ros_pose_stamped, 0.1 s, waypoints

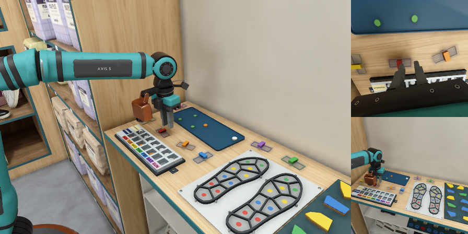R 694 -88 53, 0 0 -100, 23 -97 0, 23. Camera 328 -867 523, 41 79 -46, 87 -49 -7
pose: {position: {x: 0.6941, y: -0.0881, z: 0.0527}, orientation: {x: 0.993, y: 0.117, z: -0.002, w: 0.002}}
gripper: {position: 0.0232}

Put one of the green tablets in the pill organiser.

pose: {position: {x: 0.7477, y: -0.0455, z: 0.0503}, orientation: {x: 0.990, y: 0.139, z: -0.002, w: 0.002}}
